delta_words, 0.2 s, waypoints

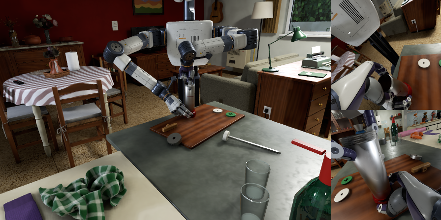R 111 484 1148, 74 67 6, 9 0 -100, 57, tips 15 11 124, 24 83 125, 6 83 125, -10 43 56, -22 41 51. L 117 331 1148, 0 100 0, -8 0 -100, 46, tips 15 -16 124, 25 -76 125, 6 -78 125, -10 -43 55, -22 -42 51. Base. Camera 519, -1 37 93, 100 4 0

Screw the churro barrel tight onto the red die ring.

R right 0 tipaway 0 close 15t503543487i498476496m500478495r500500500l501500501 L right 0 tipaway 0 close 15t500485497i499508499m500507498r500501500l501501500 B500500500
